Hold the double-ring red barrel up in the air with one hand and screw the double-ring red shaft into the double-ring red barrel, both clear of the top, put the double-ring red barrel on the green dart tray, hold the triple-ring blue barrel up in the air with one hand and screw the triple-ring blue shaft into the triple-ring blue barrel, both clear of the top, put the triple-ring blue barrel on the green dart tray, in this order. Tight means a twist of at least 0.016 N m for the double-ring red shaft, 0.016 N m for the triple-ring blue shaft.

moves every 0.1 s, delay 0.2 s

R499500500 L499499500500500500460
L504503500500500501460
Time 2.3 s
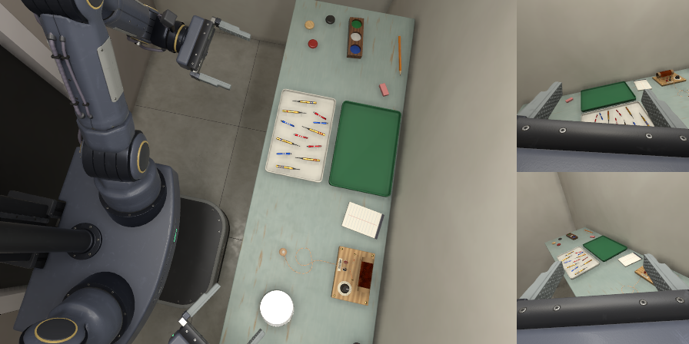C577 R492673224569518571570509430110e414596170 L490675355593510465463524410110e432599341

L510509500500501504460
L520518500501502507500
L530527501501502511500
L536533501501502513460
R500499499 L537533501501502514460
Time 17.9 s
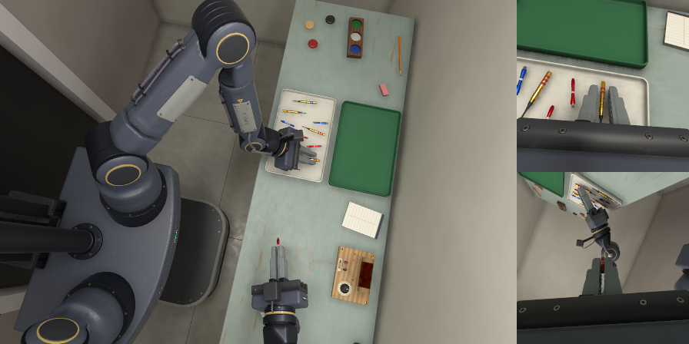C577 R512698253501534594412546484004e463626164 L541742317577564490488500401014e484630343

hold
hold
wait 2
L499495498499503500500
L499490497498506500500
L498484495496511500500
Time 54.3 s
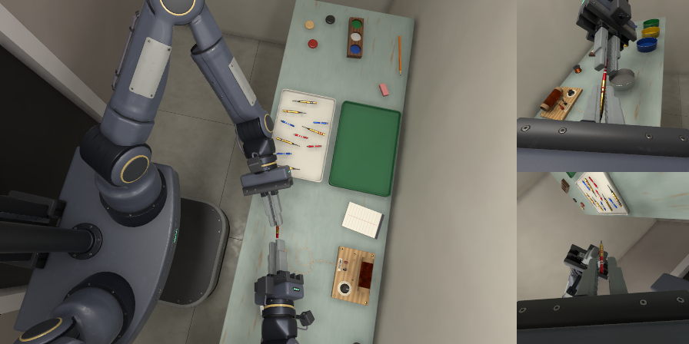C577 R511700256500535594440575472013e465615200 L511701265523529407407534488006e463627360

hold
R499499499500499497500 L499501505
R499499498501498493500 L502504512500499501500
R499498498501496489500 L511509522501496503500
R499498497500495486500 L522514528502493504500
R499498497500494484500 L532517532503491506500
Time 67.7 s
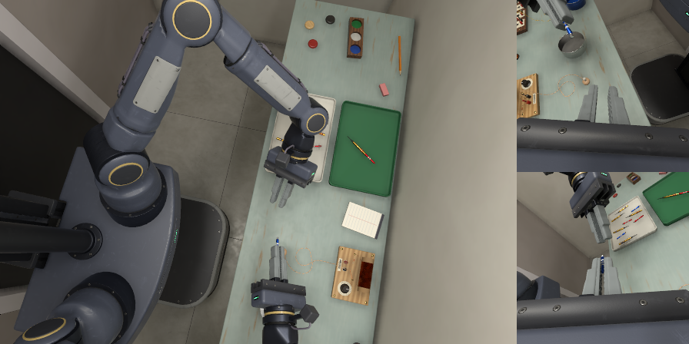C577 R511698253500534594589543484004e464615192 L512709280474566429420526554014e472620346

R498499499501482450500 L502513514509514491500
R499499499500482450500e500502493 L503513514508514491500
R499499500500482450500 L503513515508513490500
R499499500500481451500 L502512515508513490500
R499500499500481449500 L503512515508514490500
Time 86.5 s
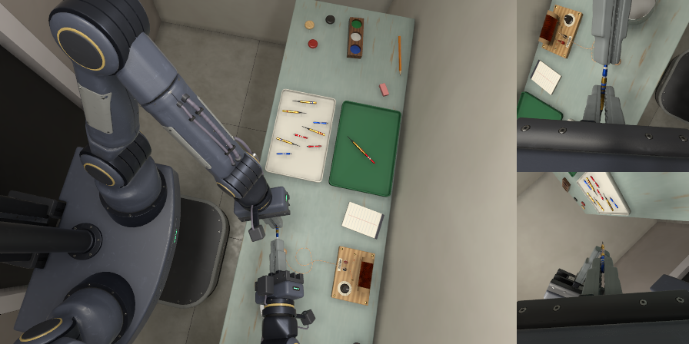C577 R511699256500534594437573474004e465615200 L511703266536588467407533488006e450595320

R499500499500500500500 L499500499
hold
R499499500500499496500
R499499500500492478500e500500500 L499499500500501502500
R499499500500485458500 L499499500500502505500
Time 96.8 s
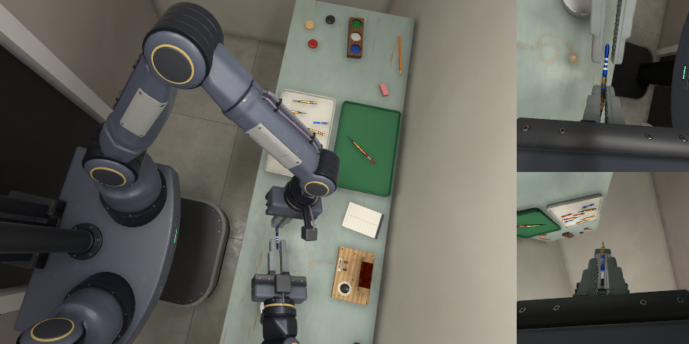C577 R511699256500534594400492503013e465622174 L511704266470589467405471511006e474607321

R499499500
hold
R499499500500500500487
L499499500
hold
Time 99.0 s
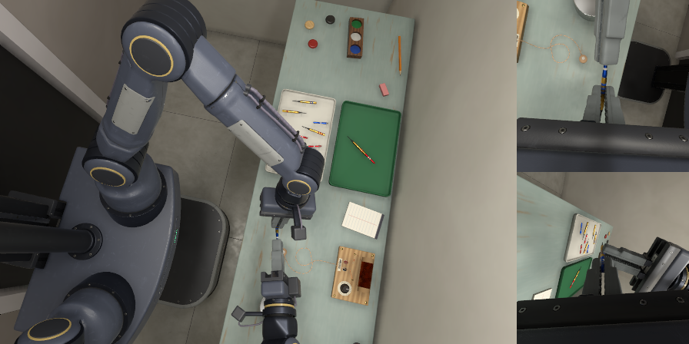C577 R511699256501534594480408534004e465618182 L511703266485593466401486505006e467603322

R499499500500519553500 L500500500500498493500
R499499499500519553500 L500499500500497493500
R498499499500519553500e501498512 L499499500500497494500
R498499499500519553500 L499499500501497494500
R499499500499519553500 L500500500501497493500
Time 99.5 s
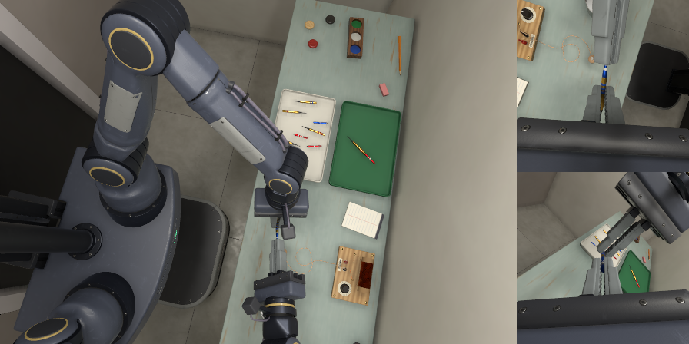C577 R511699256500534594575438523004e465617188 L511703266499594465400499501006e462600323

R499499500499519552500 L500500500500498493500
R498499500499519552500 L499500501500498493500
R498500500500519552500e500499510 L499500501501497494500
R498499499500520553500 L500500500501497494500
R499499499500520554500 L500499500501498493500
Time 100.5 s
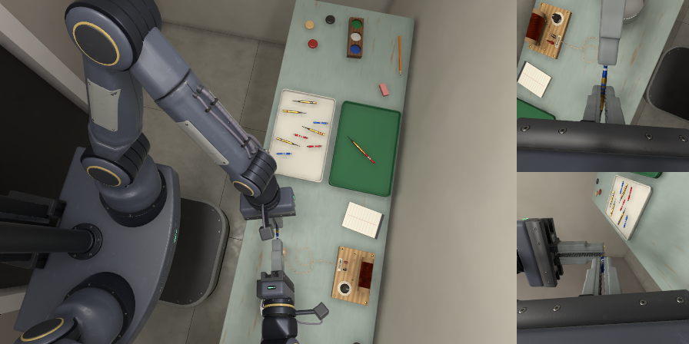C577 R511699256501534594519592467004e465615197 L511703266525591466403523492006e453596322

R498499498500518550510 L499500500500498494500
R499499499500511531509e500501506 L499500500
hold
R499499500500501501500
R499499499500499496500
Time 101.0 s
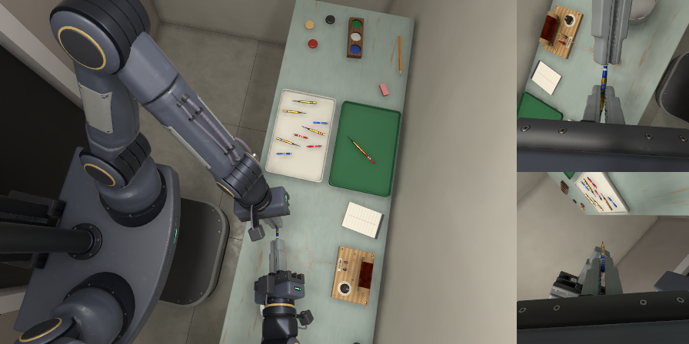C577 R511699256500534594435571474012e465615201 L511704266535588467406533488006e450595320

R499500500500492478500 L499499500500500502500
R499500500500485458500 L499499500500501505500
R499499500500481448500 L499499499500503507500
R499499499501480446500e501501494 L499499499500503507500
R499499499501481448500 L498500499500502506500
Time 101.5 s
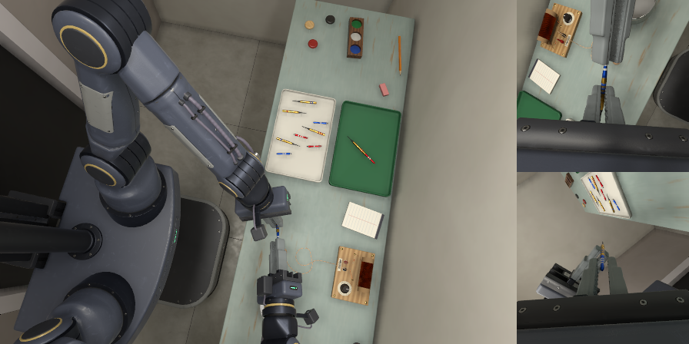C577 R511699257500534594461587469013e465615199 L512703266532589468405530489006e451595321

R499500500500481446500 L498500500500503506500
R499499500500480446500 L499499500500503507500
R499499500501480448500e501502494 L499499500500502507500
R499499499501481447500 L499500499500502506500e510505504
R498500499501481446500 L499500499500503506500
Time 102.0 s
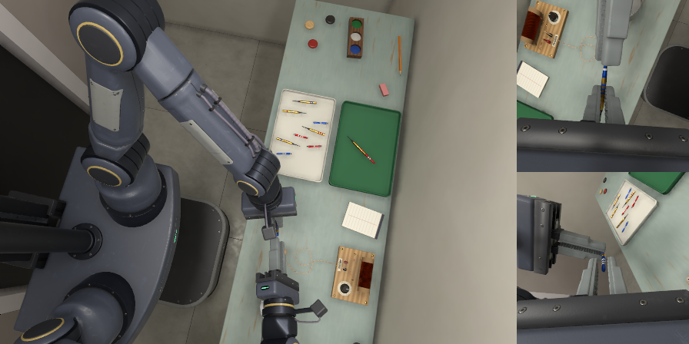C577 R511699257500534594561575473013e465615195 L511703266519592466402518494006e455597323

R499499500500480446500 L498499500500502507500
R499499500500481448500 L498498499500502507500
R499499500500481448500e500502493 L499499500500503506500
R498500499501481447500 L499500500500503506500
R499499500501480446500 L499500500500502506500
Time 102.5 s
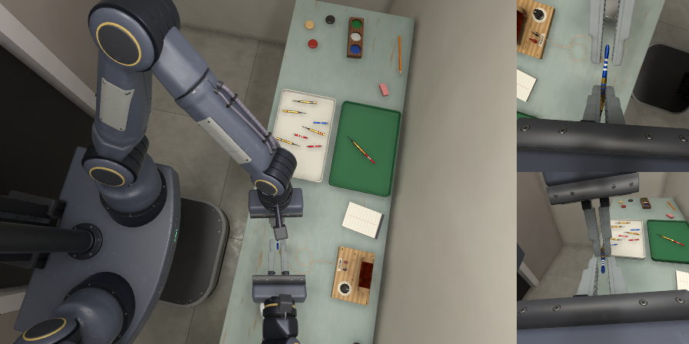C577 R511699257500534594599488504013e465616191 L511703266506594466400505498006e459599324

R499499499500480446500 L499499499500502507500
R499499500500481447500e500502493 L498499500500502507500
R499500500500481447500 L498499500500503506500
R499499500500480447500 L499499500500503506500
R499499499500481447500 L499500500500502507500
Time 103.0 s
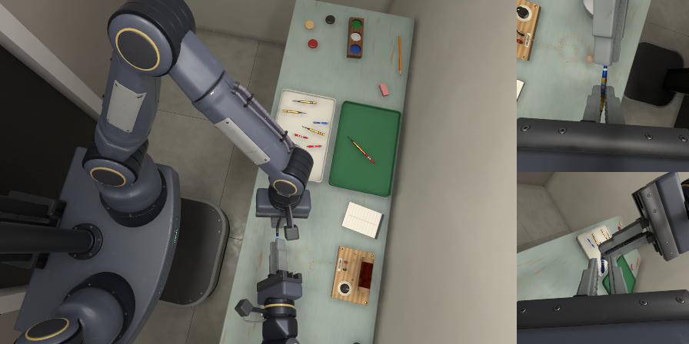C577 R511699256500534594539413531013e465617186 L511703266493594466400493502006e464602323

R499499499501481448500e501504490 L499500500500502506500
R499500500500481447500 L499499500500502506500
R499499500500480446500 L499499500500502507500
R498499500500481448500 L499500500500503507500
R499499499501480447500 L499500499500503506500
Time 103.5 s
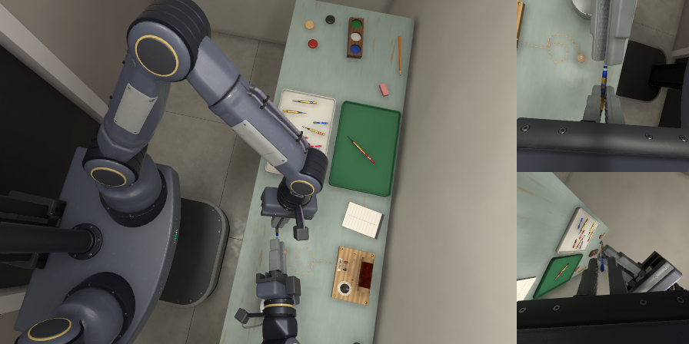C577 R511699256500534594439425528013e465619180 L511703266480592466402481507006e469605323

R499500500500480447500e501506489 L498499499500502506500
R499500500500481446500 L498499500500502506500
R498499500500482450500 L499499500500502506500
R499499499501489469500 L499500500500501504500
R500499499500496488500
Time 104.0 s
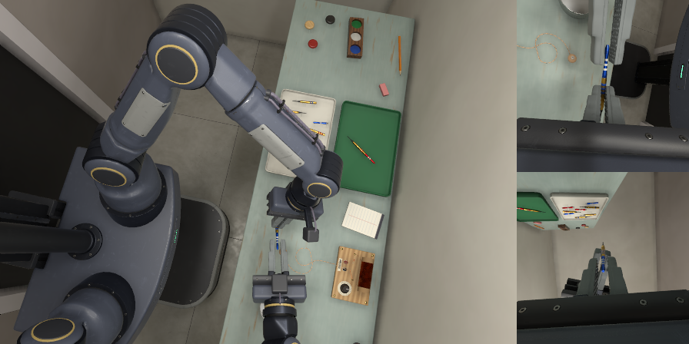C577 R511699257500535594401511496013e465622173 L511703266468589468405470511006e475608321

R498500500500499498500
R498499500500500500487
L499499500
hold
hold
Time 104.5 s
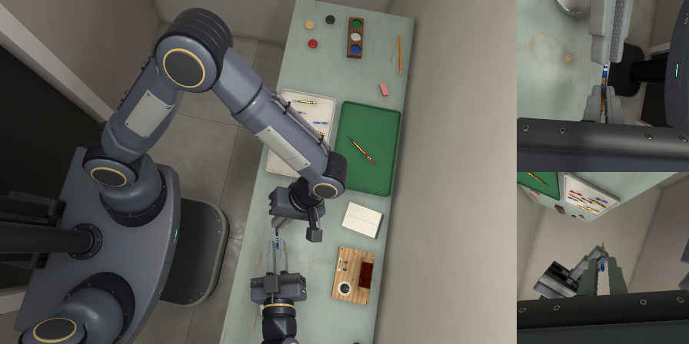C577 R511699256500534594409538486013e464624170 L511704266464588468407466512006e477609321

hold
hold
hold
hold
R499500500500508522500e501496510 L499499500500499497500
R499500500500516544500 L499499500500498495500
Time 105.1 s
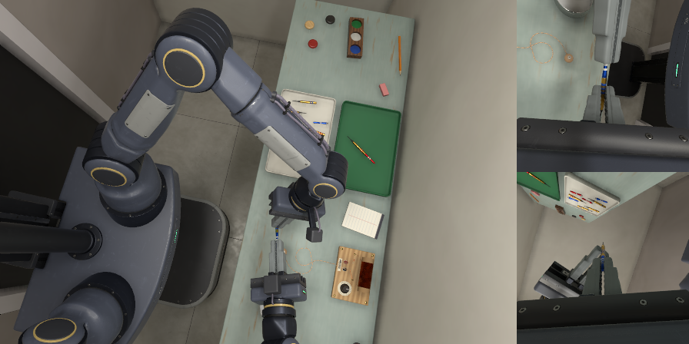C577 R511699256500534594409538486003e464624170 L511703266464588468407466512006e477609321

R499499501499519553500 L499499500500498494500
R499499500499519552500 L500499500500498493500
R499499500500519552500 L500499499500498493500
R498499500500519553500e501495515 L499499500500497493500
R498499500499519554500 L499499500500497493500
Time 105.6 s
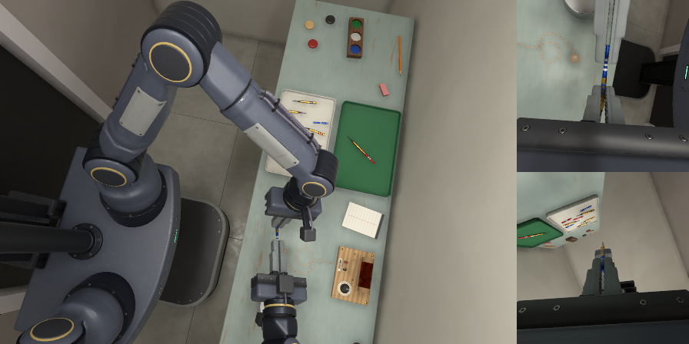C577 R511699256500534594409461515003e465621176 L511704266474591467403476509006e473607322

R498499501499519553500 L500499500500498493500
R499499500500519552500 L500499500500498493500
R499499500500519553500 L500499499500497493500
R498500500500519553500e502497513 L499500500500497494500
R498499501500519552500 L499500500500498494500
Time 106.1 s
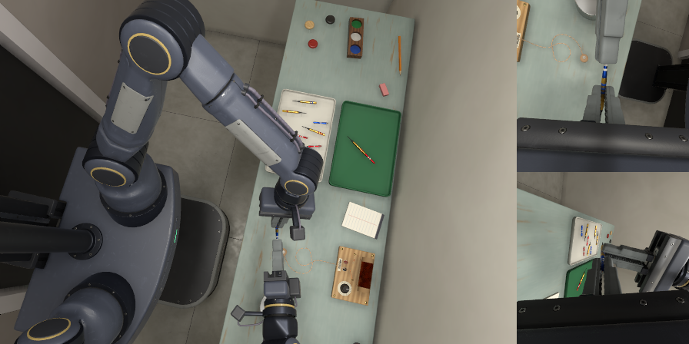C577 R511699256500534594492406534003e465618183 L511703266487593466401488505006e467603323

R498499501500519553500 L500500500500498493500
R498499500500519553500 L500499499500497493500
R498499500500520554500 L500500499500497493500
R498499500500520554500e501498512 L500500500500497493500
R498499501500519553500 L499500500500497493500
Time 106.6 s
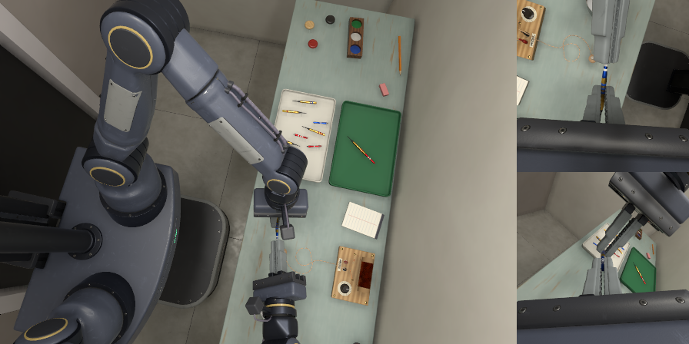C577 R511699256500534594581445520003e465617188 L511703266500594466400500500006e462600323

R498499501500519553500 L499500500500497493500
R498499500500519553500 L500500500500498493500
R498499500500519553500 L500500500501498494500
R499499500500519553500e500500510 L500500500501497494500
R498499500500519553500 L500499500500497493500
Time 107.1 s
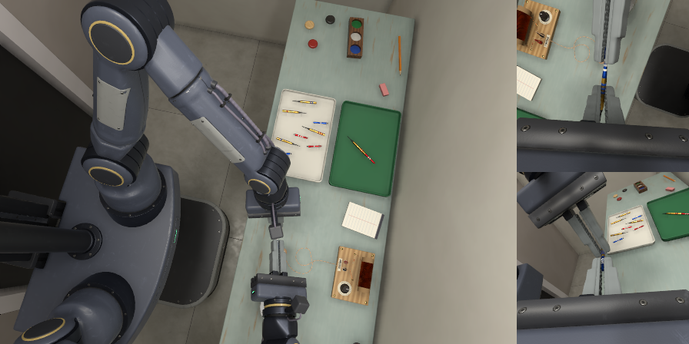C577 R511699256500534594591539486004e465616193 L511703266513593465401512496006e457598324

R498499500500519553500 L499499500500497493500
R498499500500519553500 L499500500501498493500
R499499500499519553500e500499510 L500500500501498493500
R499499500499519553500 L500500500500497493500
R499499500500520553500 L499500500500497493500
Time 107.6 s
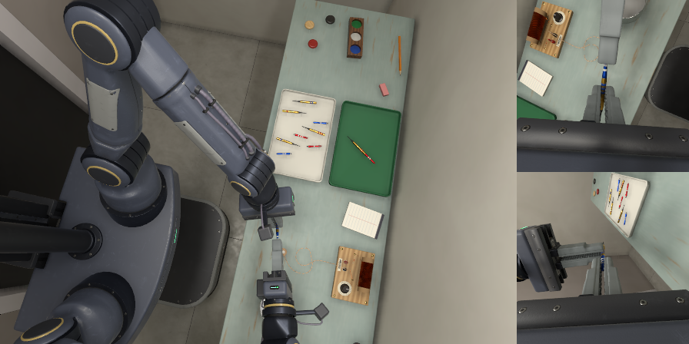C577 R511699256500534594510594466004e465616197 L511703266526591467403525492006e453596323

R499499499500519549510 L499499499500498494500
R499499499500512532509
hold
hold
R499500500500500500500 L498499500500500499500
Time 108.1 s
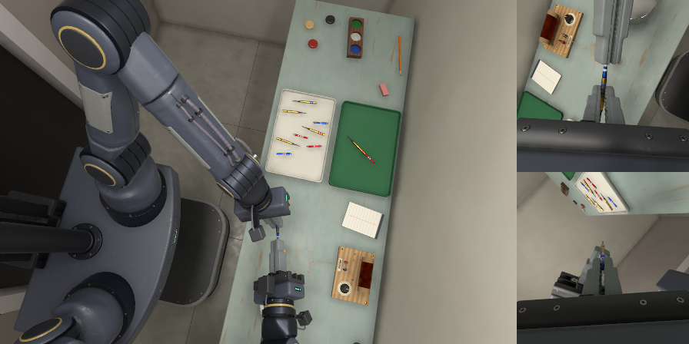C577 R511699256500534594434571475006e465615200 L512703266535588468406533488006e450595320

hold
hold
hold
R499498495500500500537 L500502505
R499496490e499498499 L501505511
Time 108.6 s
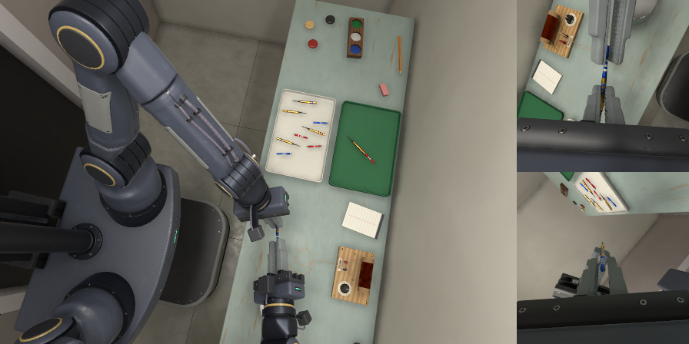C577 R511699256500534594433570475013e465615200 L511703266536588468407534488006e450595320

R499493484 L508509519502500502500
R499492480 L516513525503500504500
R499492477 L525517528505501505500
R499491477 L532519530506502506500
R499493482 L535520530507502507500
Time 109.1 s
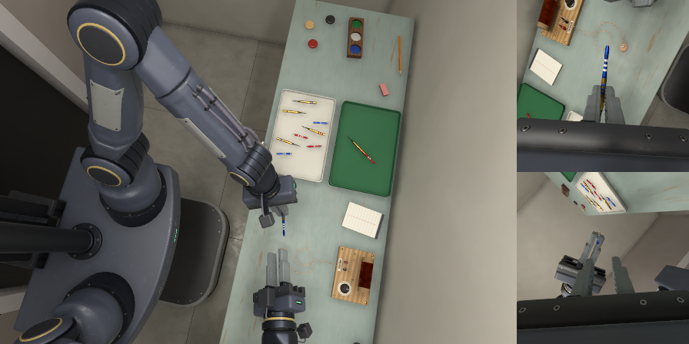C577 R511697249501534594433570475031e464614198 L517708275532590470405530489006e454597323

R499495488 L534519529507501507500e534521505
R499497494 L534519529507501506500
L534519530507501506500
L535520530507502506500
L535519529507502506500
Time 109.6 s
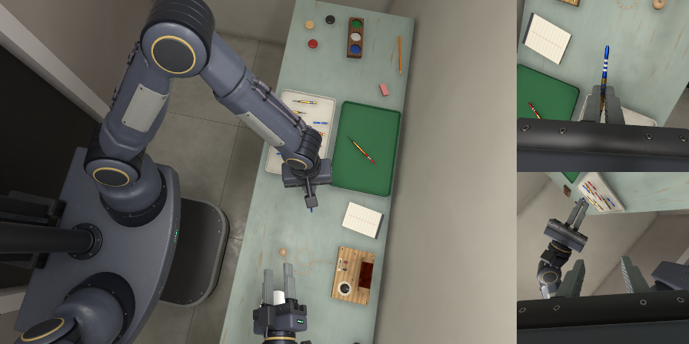C577 R511694242500534594433570475050e462613194 L536719291520596481402519496006e471607326

L535519529507501507500
L535519530507501507500
L533519529507502506500
L531519527507502505500
L525520521505501504500
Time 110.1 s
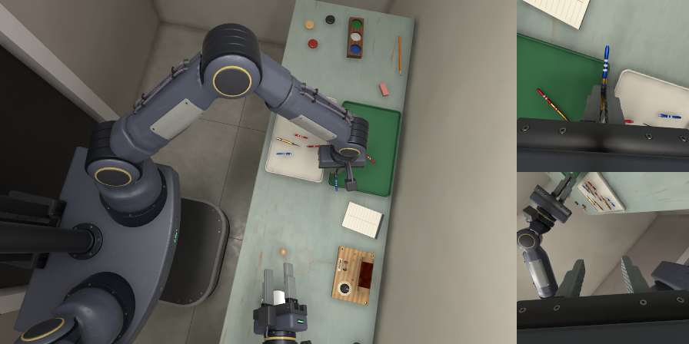C577 R511694242500534594433570475050e462613194 L555730307506600493400506500006e488623325

L517522514504500503500
L508520506
L502516501
L499509500
L499504500500500499510
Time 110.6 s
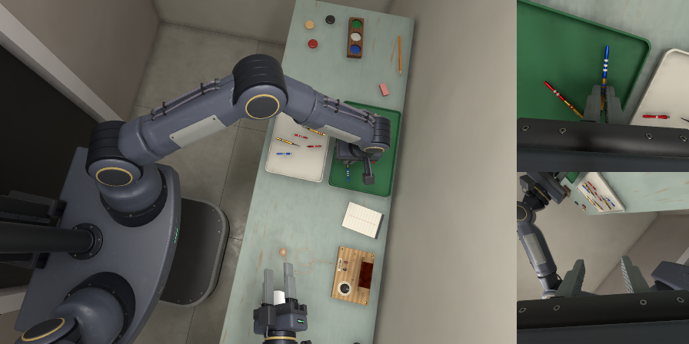C577 R511694242500534594433570475050e462612194 L565742315499600500400499502006e499639322

L499500499500500500508
hold
L499499499
hold
hold
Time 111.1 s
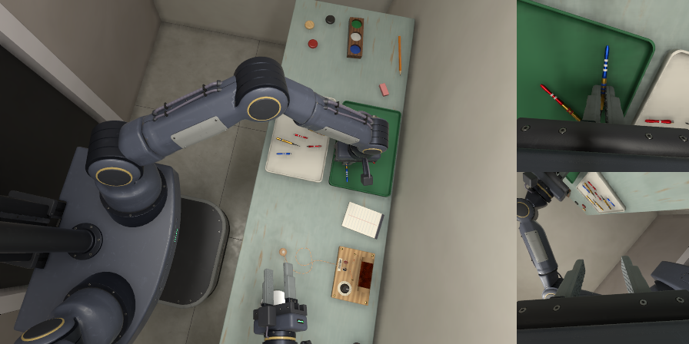C577 R511694242500534594433570475050e462612194 L565744315500600500400500502010e500641322

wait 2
L499493500
L499486501500500500536
L499476504
L499469509e491487508
L499465516
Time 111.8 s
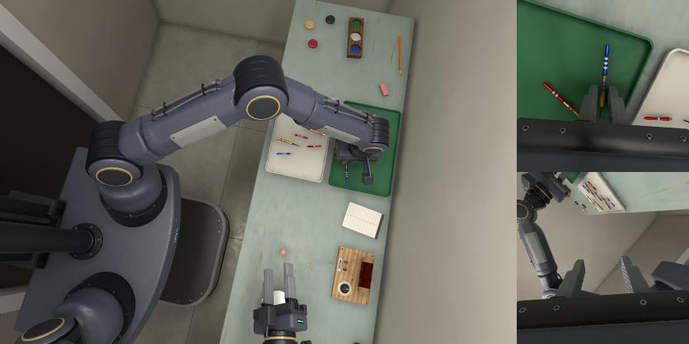C577 R511694242500534594433570475050e462612194 L565741315500600500400500502014e500640322

L499465521
L499472518
L499480512
L499490505
hold
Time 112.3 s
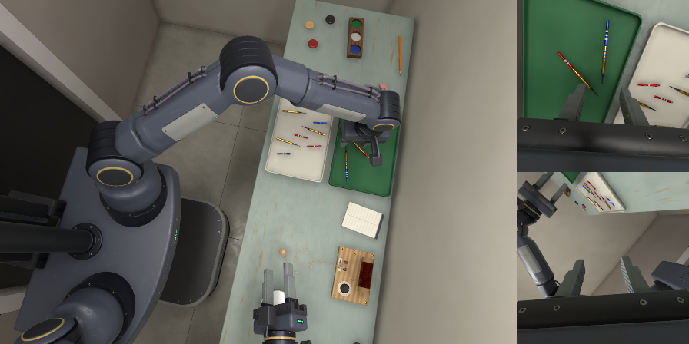C577 R511694242500534594433570475050e462612194 L565725324500600500400500502050e494632326

hold
hold
hold
hold
hold
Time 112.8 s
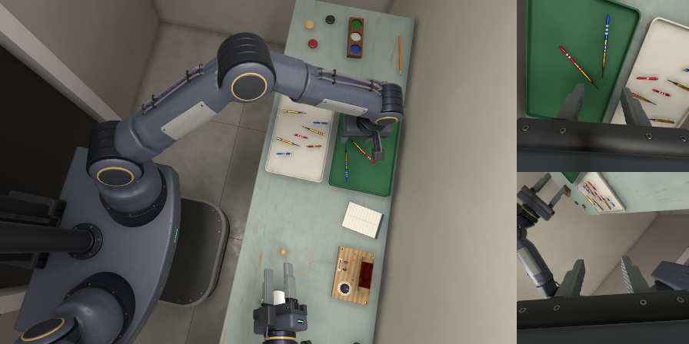C577 R511694242500534594433570475050e462612194 L565722325499600500400499502050e494631327

hold
hold
hold
hold
hold
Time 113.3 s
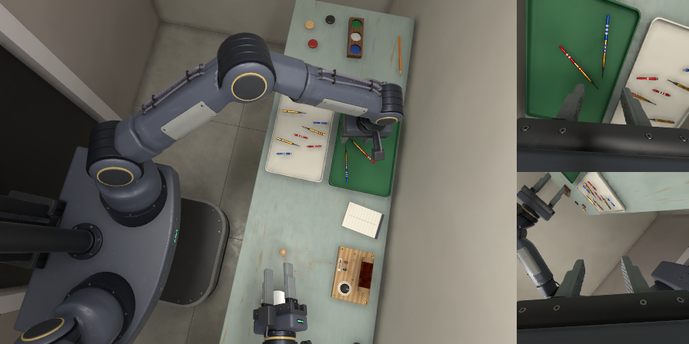C577 R511694242500534594433570475050e462612194 L565723325499600500400499502050e494631327

done
